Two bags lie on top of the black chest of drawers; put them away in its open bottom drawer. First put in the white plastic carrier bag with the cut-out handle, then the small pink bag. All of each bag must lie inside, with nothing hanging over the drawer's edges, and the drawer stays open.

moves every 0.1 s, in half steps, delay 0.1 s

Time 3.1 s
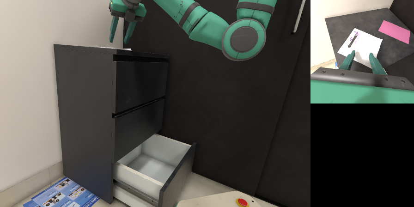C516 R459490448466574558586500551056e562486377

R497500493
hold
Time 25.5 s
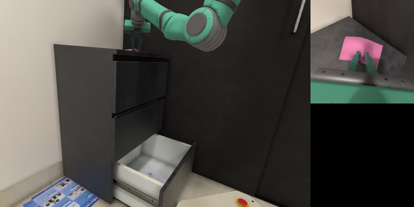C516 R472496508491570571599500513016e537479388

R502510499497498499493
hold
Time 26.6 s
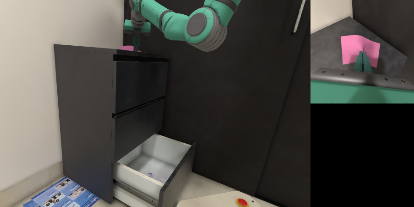C516 R472496508490570571599500514002e538480388

R507484497
R517456490499504498500
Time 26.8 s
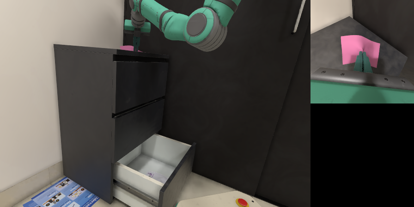C516 R472496508490570571599500514002e538480388

R535434476500508500500
R555432462501512502500
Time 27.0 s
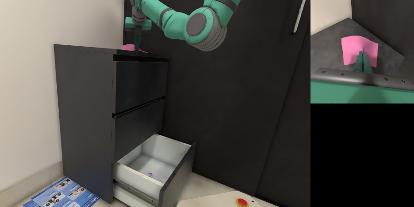C516 R474491507491570570599500513002e537479388

R572446452502516499500
R582460445502518499500
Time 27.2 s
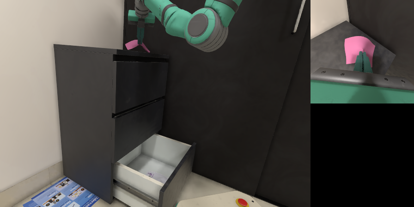C516 R479484503493570571600501509002e539480387

R587476440502520499500
R589488437501520497500
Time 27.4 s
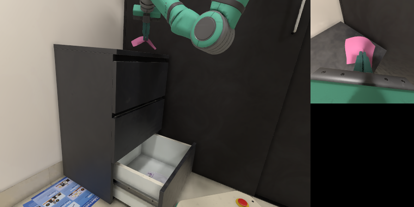C516 R488479497498569572600501502002e545482385

R591502436501520497500
R589516437499520498500
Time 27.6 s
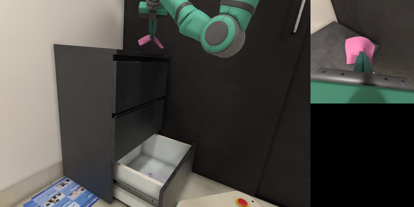C516 R498478490503569573600500495002e552484383

R583534438499520498500
R578550440499520498500
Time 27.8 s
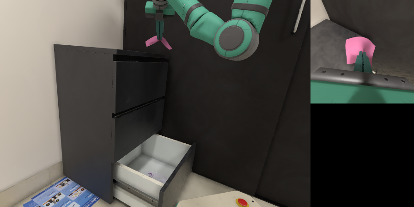C516 R508479483508569572599500488002e562486380

R569566445498516496500e605500487
R556578451496512497500e602494491
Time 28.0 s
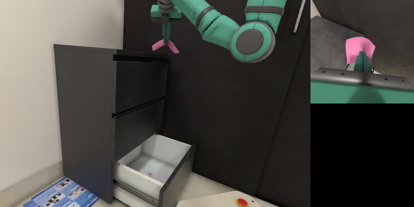C516 R516484476514568572598500481002e574487378

R542588458495508498500e590490492
R531596463493504499500
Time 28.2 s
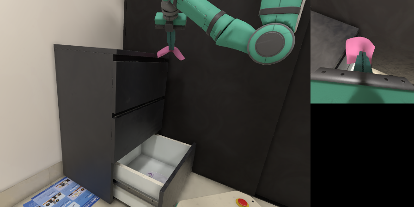C516 R522493471518569571597499477002e585486377

R518602469491500500500
R508604471489498501500
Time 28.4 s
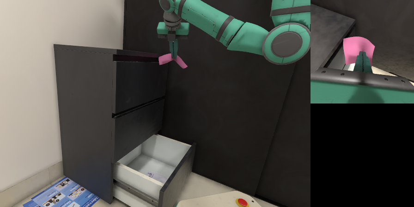C516 R526503467519570569597498475002e594485376

R499606476487494502500
R495608480487492504500
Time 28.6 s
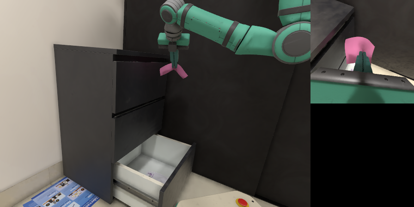C516 R527515464519572567597497476002e599484375

R490606480487490504500
R487606482486488502500e515496504
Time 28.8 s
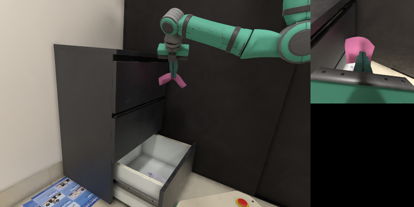C516 R527527462516575564598497479002e602483374

R485606483486488502500
R482606482486488502500
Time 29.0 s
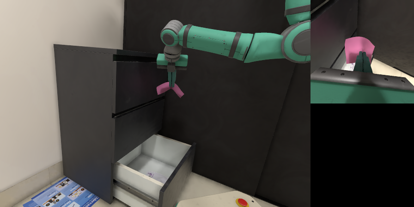C516 R525538460513579560599496483002e603483375

R481604480484486503500
R481604480482484504500
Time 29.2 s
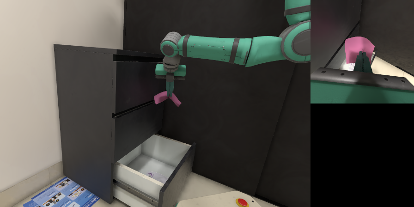C516 R523550458510582557599496488002e603483375

R483606479482484504500
R484606477481484502500
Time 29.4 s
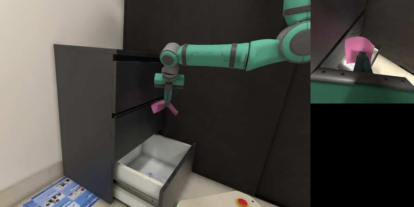C516 R521562456506585552600496494002e602483375

R483604475481484502500
R483602475481484502500
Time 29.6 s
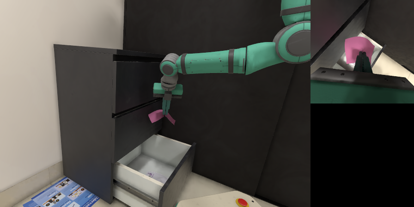C516 R520574453503589546600497500002e599484375

R486604476483486502500
R488604475483486502500
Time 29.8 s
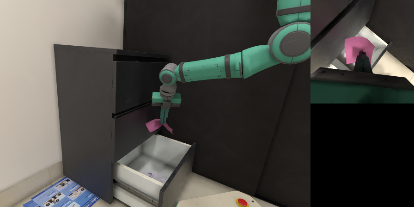C516 R518586450500592540600498506002e596485376

R490604478485488501500
R491604482487490502500
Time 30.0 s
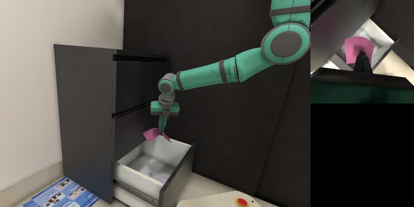C516 R517597448498594534599498511002e590485377

R496604487489492501500
R497602490491494500500
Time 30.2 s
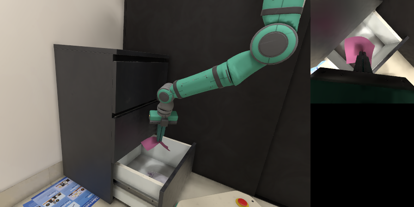C516 R515609446496596529599499515002e583486378

R497594490
R500582491497498499500
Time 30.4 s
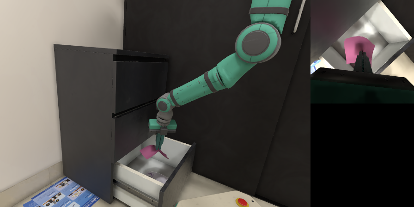C516 R515621445495597526598500518002e572487379

R504564494
R503548496
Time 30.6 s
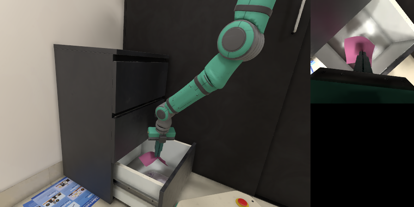C516 R515630444495597525598500518002e560486382

R498526496497498499500
hold
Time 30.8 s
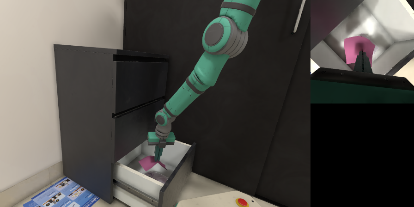C516 R515636444495597525598500519002e551483389

hold
hold
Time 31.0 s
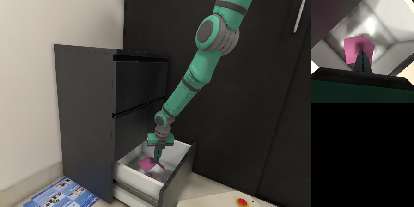C516 R514636443495597523598500519002e548482392

hold
hold
R500500500500500500540
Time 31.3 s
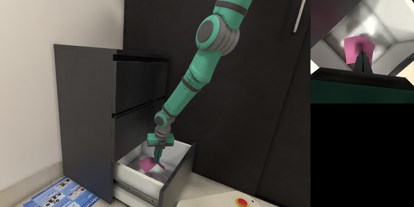C516 R515636443495597523598500519002e548482391

R500500500500500500540
R500500500500500500540
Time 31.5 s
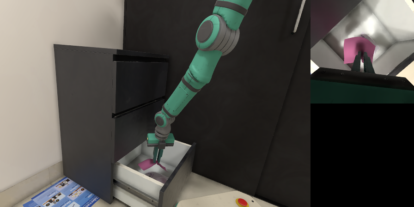C516 R515636443495597523598500519026e548482391

R500500500500500500514
hold
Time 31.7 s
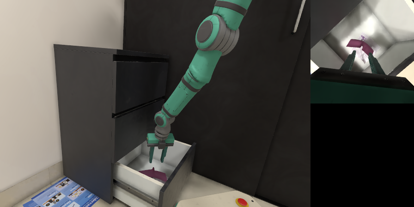C516 R515637444495597523598500519055e548482392

hold
R504492500502500499503
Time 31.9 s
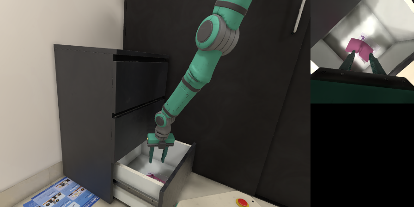C516 R515637443495597523598500519055e548482392

R504474503502498499500
R499458503503496501513
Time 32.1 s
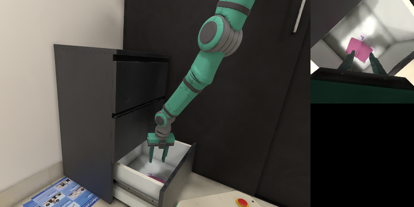C516 R516635443496597524598499519058e550483389

R494440501505492502500
R496428500508490503517
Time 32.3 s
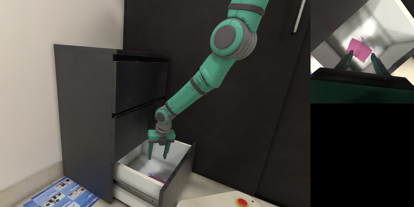C516 R515630444495597525598499521071e558485383

R496416502509488505500
R499406503511484504500e610496480
